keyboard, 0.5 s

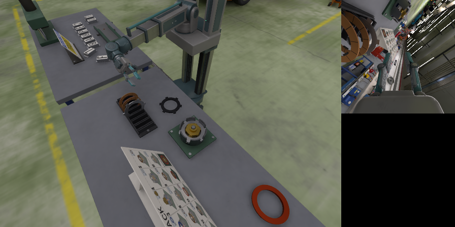R -189 538 598, 59 21 -78, 66 -69 31, 34. Base. Camera 735, -2 81 59, 100 2 0

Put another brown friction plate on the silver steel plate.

> a44 f68 w21 k3 q2 l8
